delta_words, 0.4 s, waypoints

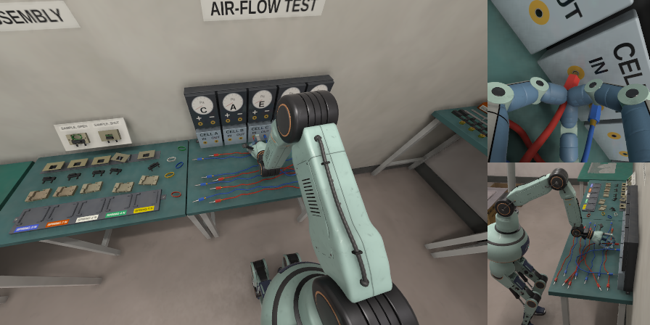R 64 647 614, -16 34 93, 82 -47 32, 2, tips 0 -10 133, 5 3 133, -9 6 134. Base. Head -10 54. Camera 693, 0 81 59, 100 0 0

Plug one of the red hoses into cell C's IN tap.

R left 1 down 1 away 9 close 2t500509494i491495492m511494491 B500500500 E499499
